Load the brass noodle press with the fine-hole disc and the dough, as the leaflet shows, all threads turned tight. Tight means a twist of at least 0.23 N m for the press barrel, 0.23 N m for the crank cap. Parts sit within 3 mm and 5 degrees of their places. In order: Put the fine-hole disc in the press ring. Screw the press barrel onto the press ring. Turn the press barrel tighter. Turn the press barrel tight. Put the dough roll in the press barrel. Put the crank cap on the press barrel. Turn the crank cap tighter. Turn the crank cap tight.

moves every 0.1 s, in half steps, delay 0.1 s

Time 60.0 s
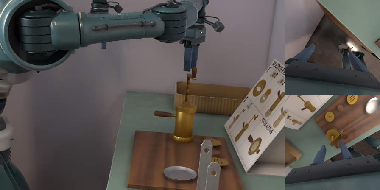C515 R545574608500600499467499405044e520531539 L465574701501600500540500408110e390511692

R500500500500382500500
R500500500499382502500
R500502500497384501500
R500502500498390499500
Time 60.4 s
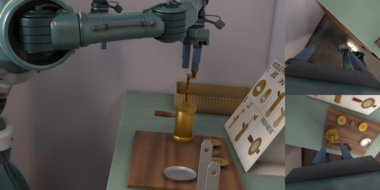C515 R545574608500600499553499415044e520531539 L465574701501600500540500408110e390511692

R500512500500414500500
R500528500500444500476
R500550500500472500500
R500566500500492500479
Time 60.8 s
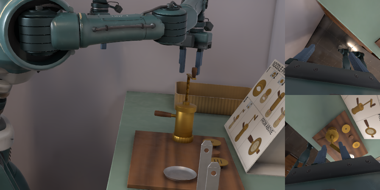C515 R545578608500600499590499457035e520533539 L465574701501600500540500408110e390511692

R500574500
R498576499
R501564498
R500538500
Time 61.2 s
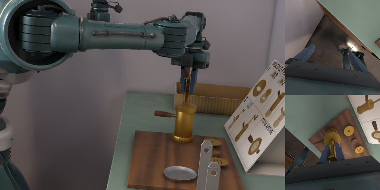C515 R545594608500600498591499458018e521540538 L465574701501600500540500408110e390511692

R500518500
hold
R500500500
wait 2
R500500500500502500482
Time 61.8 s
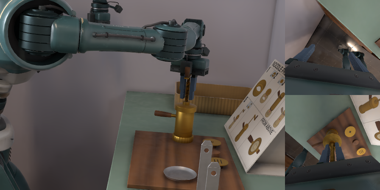C515 R545597608500600499591499457018e521543538 L465574701501600500540500408110e390511692

R500500500500512500500
R499500502500528500500
R499500502500556500500
R500502500500580500500
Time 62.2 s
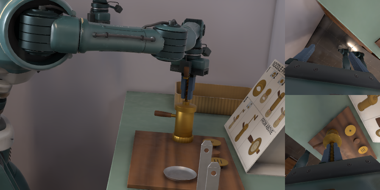C515 R545597608500600499586499448009e520543538 L465574701501600500540500408110e390511692

R500508500500590500500
R500514500500592500500
R500518500500592500500
R500524500500592500500
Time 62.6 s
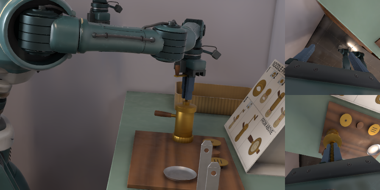C515 R545597608500600499537499407009e520544538 L464574701501600500540500408110e390511692

R500528500500592500500
R500530500500592500500
R500532500500590500500
R500532500500590500500
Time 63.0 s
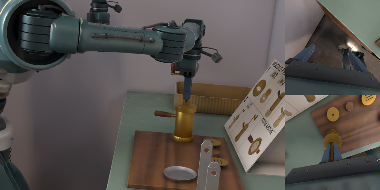C515 R545598608500600499460499408009e520544538 L464574701501600500540500408110e390511692

R500532500500592500500
R500532500502592501500
R500534500502592501500
R502532501500592500500
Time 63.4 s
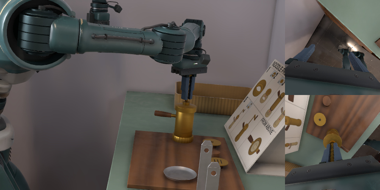C515 R545598608500600499415499447009e520545538 L464574701501600500540500408110e390511692

R501532498500592500500
R501532498500592500500
R501532498498592499500
R501532498498592499500
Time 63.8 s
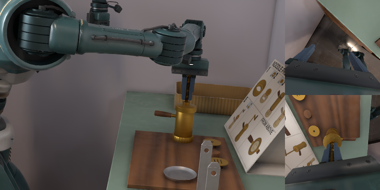C515 R545598608500600500401500514009e520546538 L464574701501600500540500408110e390511692

R501532498499590502500
R501534498499590502500
R499534497499592502500
R499534497499584502500
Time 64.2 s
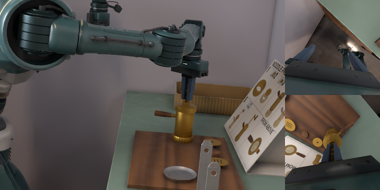C515 R545598608501600500433500574009e520547538 L464574701501600500540500408110e390511692

R498532499499566502500
R498532499499554504500
R498534499500550504500
R498534499501548503500
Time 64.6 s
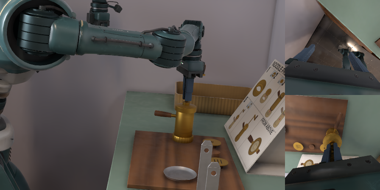C515 R545598608502600499480501598009e520547538 L464574701501600500540500408110e390511692

R498534499501548503500
R498534499501550503500
R498534499503550503500
R497532501503544503500
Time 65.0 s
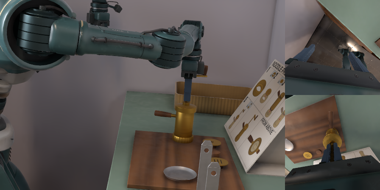C515 R545599608502600498517501599009e520548538 L464574701501600500540500408110e390511692

R497534501503530503500
R504502501500498500500
R504502501
hold
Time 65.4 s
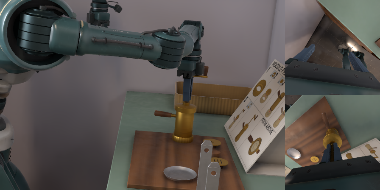C515 R545599608502600498534502594009e520548539 L464574701501600500540500408110e390511692

hold
hold
R502502501500500500525
hold
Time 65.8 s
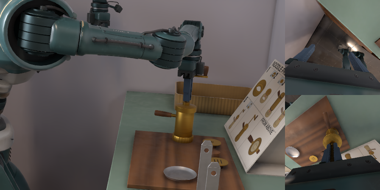C515 R545599608502600498532501595009e520548539 L464574701501600500540500408110e390511692

hold
hold
hold
R500488500
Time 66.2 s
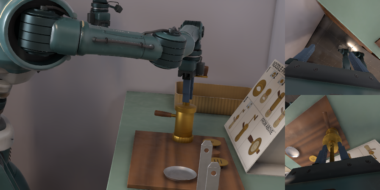C515 R545599608502600498533501595034e520548539 L465574701501600500540500408110e390511692

R500468500
R500434500501500503500
R500402500501500503540
R500382500500500500540
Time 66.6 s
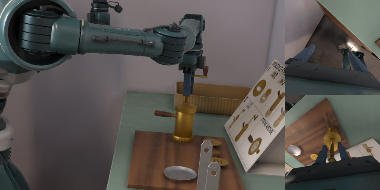C515 R545591608501600498533501595034e520544539 L465574701501600500540500408110e390511692

R496376499500500500540
R467396486499498502540e497426480
R428428465499500502536e505422446
R410460454e507446434
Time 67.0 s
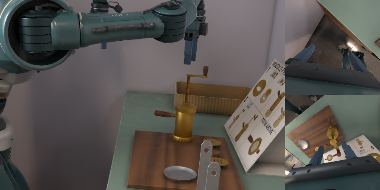C515 R542566607501600499532501595063e520529539 L465574701501600500540500408110e390511692

R413480457e504462442
R437492468499500504500e500472460
R458498480e500486477
R478502490e500498487
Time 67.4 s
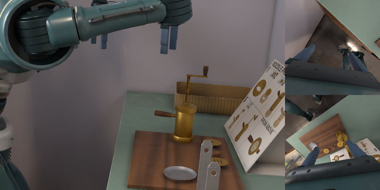C515 R525559599501600499532501595090e520519527 L464574701501600500540500408110e390511692

R492500497501500503500
hold
R500502500
hold
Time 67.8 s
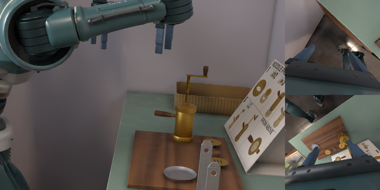C515 R523559598500600500532501595090e520519525 L465574701501600500540500408110e390511692

hold
hold
hold
hold
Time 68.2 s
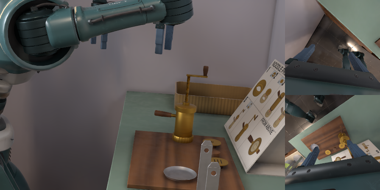C515 R523559598499600499532501595090e520519525 L465574701501600500540500408110e390511692

hold
hold
hold
hold
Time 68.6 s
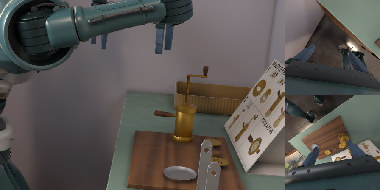C515 R523559598499600499532501595090e520519525 L465574701501600500540500408110e390511692

done
